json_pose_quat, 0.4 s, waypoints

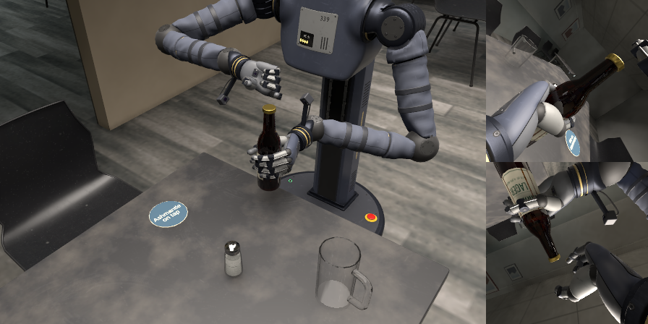R 485 81 304, 75 55 35, -44 82 -36, 36, tips 15 12 124, 15 82 126, 6 44 74, -10 40 66, -22 39 60. L 537 93 148, 81 -59 -1, -59 -81 -6, 14, tips 15 -28 122, 20 -63 123, 4 -52 123, -12 -56 119, -28 -74 109. Camera 1232 648 787, -61 -52 -59, -63 77 -3
{"right": {"position": [0.485, 0.081, 0.304], "rotation": [0.817, -0.279, 0.495, 0.100], "gripper": 0.036, "thumb": [0.015, 0.012, 0.124], "index": [0.015, 0.082, 0.126], "middle": [0.006, 0.044, 0.074], "ring": [-0.010, 0.040, 0.066], "little": [-0.022, 0.039, 0.060]}, "left": {"position": [0.537, 0.093, 0.148], "rotation": [0.198, 0.669, -0.240, 0.675], "gripper": 0.014, "thumb": [0.015, -0.028, 0.122], "index": [0.020, -0.063, 0.123], "middle": [0.004, -0.052, 0.123], "ring": [-0.012, -0.056, 0.119], "little": [-0.028, -0.074, 0.109]}}

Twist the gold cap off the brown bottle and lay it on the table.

{"right": {"position": [0.479, 0.089, 0.286], "rotation": [0.768, -0.195, 0.587, 0.162], "little": [-0.021, 0.039, 0.060]}, "left": {"position": [0.536, 0.094, 0.149], "rotation": [0.197, 0.671, -0.240, 0.673], "gripper": 0.000, "thumb": [0.017, -0.059, 0.110], "index": [0.020, -0.052, 0.120], "middle": [0.005, -0.050, 0.122], "ring": [-0.012, -0.054, 0.119], "little": [-0.028, -0.071, 0.109]}}
